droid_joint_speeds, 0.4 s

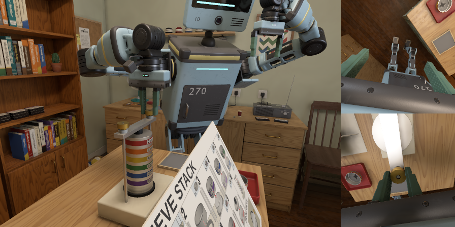R joints 119 65 -82 104 -83 104 -105, 464 -375 273, -1 0 -100, -57 -82 1, 27. L joints 137 32 -66 109 125 -115 90, 339 136 455, 0 0 -100, 0 -100 0, 110. Torso joints 446. Base. Camera 1064 -497 421, -92 29 -25, 30 95 2

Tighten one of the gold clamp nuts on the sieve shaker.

[0.01, 0.02, 0.01, 0.02, 0.00, -0.01, 2.03, 0.84, 0.02, 0.00, 0.01, -0.01, 0.01, -0.01, 0.00, 0.00, -0.004, 0.000, 0.000, 0.000]
